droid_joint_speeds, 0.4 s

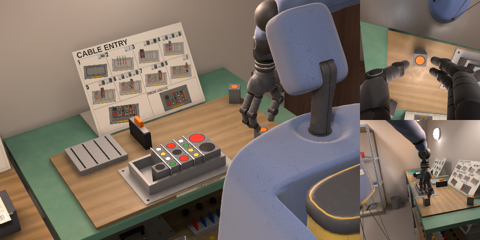R joints 131 44 -129 123 -66 19 61, 639 -257 986, 0 4 -100, -21 98 4, 50, tips 0 -37 177, 15 35 178, -15 35 178. Torso joints 617. Camera -682 598 1972, 78 -34 -53, -44 -90 -7

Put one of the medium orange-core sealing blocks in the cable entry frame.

[-0.18, 0.07, 0.13, 0.02, -0.08, -0.12, 0.06, 0.67, 0.000, 0.000, 0.000, 0.000, 0.000, 0.000, 0.000, 0.000, 0.000, 0.003]
